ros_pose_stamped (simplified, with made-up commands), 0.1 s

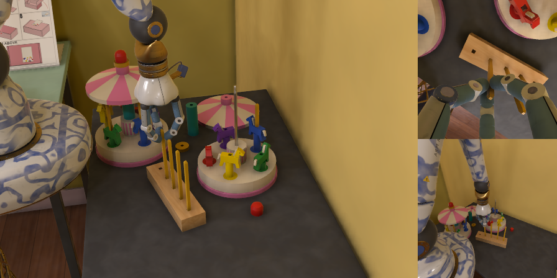R 381 26 148, 0 0 -100, 25 -97 0, 3, tips 0 -7 147, 11 6 146, -9 5 147. Base. Camera 339 -945 759, 12 83 -55, 98 -18 -4
pose: {position: {x: 0.3808, y: 0.0260, z: 0.1483}, orientation: {x: 0.992, y: 0.125, z: 0.002, w: 0.000}}
gripper: {position: 0.0035}
thumb: {thumb_x: 0.0000, thumb_y: -0.0066, thumb_z: 0.1466}
index: {index_x: 0.0110, index_y: 0.0058, index_z: 0.1463}
middle: {middle_x: -0.0090, middle_y: 0.0047, middle_z: 0.1471}
base: {forward: 0.0000, left: 0.0000, turn_left: 0.000}

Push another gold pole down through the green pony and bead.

pose: {position: {x: 0.3809, y: 0.0260, z: 0.1593}, orientation: {x: 0.992, y: 0.125, z: 0.002, w: 0.000}}
gripper: {position: 0.0000}
thumb: {thumb_x: 0.0000, thumb_y: -0.0023, thumb_z: 0.1434}
index: {index_x: 0.0010, index_y: 0.0007, index_z: 0.1414}
middle: {middle_x: 0.0016, middle_y: -0.0010, middle_z: 0.1413}
base: {forward: -0.0001, left: 0.0000, turn_left: 0.000}
